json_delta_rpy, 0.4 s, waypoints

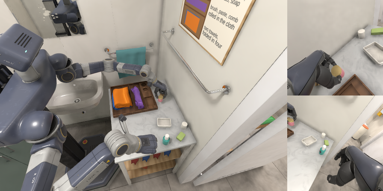R 472 -299 213, 0 18 -98, 100 0 0, 34, tips 15 13 125, 15 80 125, 6 43 74, -10 40 66, -21 39 60. L 675 77 90, -4 -17 -99, -97 25 0, 18, tips 15 -25 124, 16 -70 125, 7 -45 63, -10 -42 56, -22 -42 51. Base. Camera 404 -550 850, 15 66 -74, 97 -23 -1

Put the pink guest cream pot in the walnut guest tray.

{"right": {"position": {"x": -0.1, "y": 0.7, "z": 0.3}, "thumb": {"thumb_x": 0.1, "thumb_y": -0.1, "thumb_z": 0.0}, "index": {"index_x": 0.0, "index_y": -0.4, "index_z": 0.0}, "middle": {"middle_x": 0.0, "middle_y": 0.0, "middle_z": 0.1}, "ring": {"ring_x": 0.0, "ring_y": -0.1, "ring_z": -0.4}, "little": {"little_x": 0.3, "little_y": 0.0, "little_z": 0.1}}, "left": {"position": {"x": -60.3, "y": 141.0, "z": 0.9}, "rotation": {"roll": 0.0, "pitch": 0.2, "yaw": -0.1}, "grip": 0.03, "thumb": {"thumb_x": 0.8, "thumb_y": -10.1, "thumb_z": -2.2}, "index": {"index_x": 1.0, "index_y": 9.6, "index_z": -2.0}, "middle": {"middle_x": 0.0, "middle_y": 0.4, "middle_z": 0.3}, "ring": {"ring_x": -0.5, "ring_y": 0.4, "ring_z": 0.6}, "little": {"little_x": 0.5, "little_y": 0.4, "little_z": 0.3}}, "base": {"forward": 0.1, "left": 0.0, "turn_left": 0.0}}
